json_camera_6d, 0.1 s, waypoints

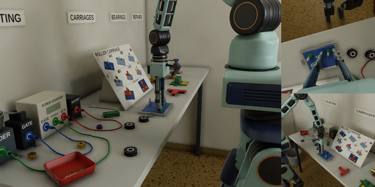R 85 39 1137, 2 96 28, -35 27 -90, 34. Base. Camera 1206, -3 -96 -28
{"arm": {"position": [0.085, 0.039, 1.137], "rotation": [0.938, 0.074, -0.339, -0.346, 0.268, -0.899], "gripper": 0.034}, "base": [0.000, 0.000, 0.000]}

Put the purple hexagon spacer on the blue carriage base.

{"arm": {"position": [0.079, -0.003, 1.122], "rotation": [0.921, 0.087, -0.380, -0.389, 0.264, -0.882], "gripper": 0.034}, "base": [0.000, 0.000, 0.000]}
